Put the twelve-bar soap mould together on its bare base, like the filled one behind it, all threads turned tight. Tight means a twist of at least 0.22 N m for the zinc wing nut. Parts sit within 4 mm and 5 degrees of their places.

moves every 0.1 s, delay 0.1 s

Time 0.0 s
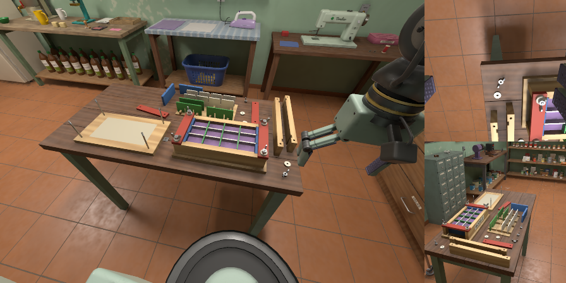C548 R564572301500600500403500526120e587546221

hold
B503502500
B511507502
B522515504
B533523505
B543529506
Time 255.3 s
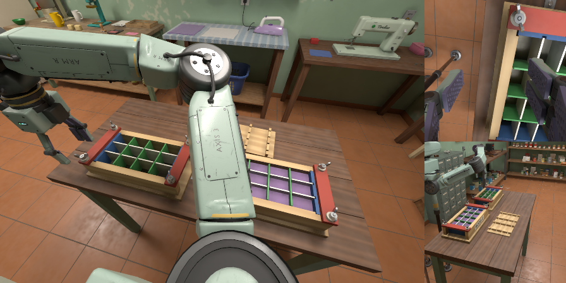C548 R408585323500600500512500599070e496539329

hold
hold
hold
hold
hold
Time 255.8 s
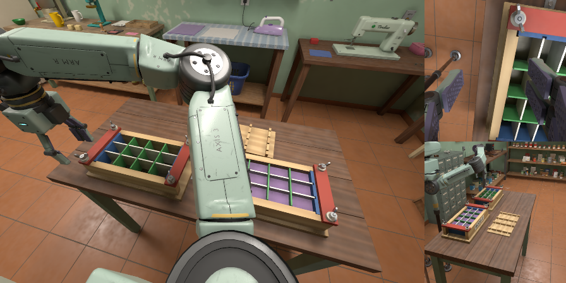C548 R407586323500600500512500599070e496539329

hold
hold
hold
hold
hold
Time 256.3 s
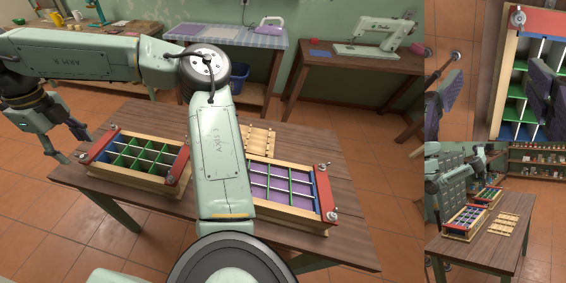C548 R407586323500600500512500599070e496539329

done
